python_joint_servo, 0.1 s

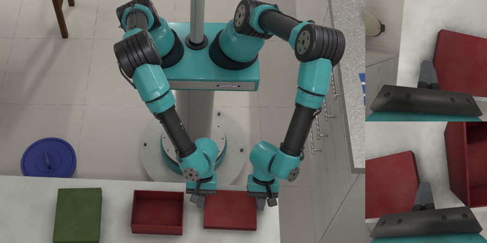R joints -18 55 92 116 -29 72, 651 19 825, 42 -2 -91, -3 -100 0, 0. L joints 4 45 100 117 -17 48, 656 213 824, 42 -1 -91, -2 -100 0, 0. Camera 1399 -20 2466, -54 -1 -84, -2 100 0
right.servo_j([-0.317, 0.968, 1.598, 2.018, -0.511, 1.259])
right.gripper.move(0.000)
left.servo_j([0.076, 0.782, 1.739, 2.041, -0.305, 0.838])
left.gripper.move(0.000)

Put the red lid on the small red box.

right.servo_j([-0.324, 0.973, 1.591, 2.021, -0.514, 1.261])
left.servo_j([0.066, 0.785, 1.739, 2.029, -0.310, 0.860])
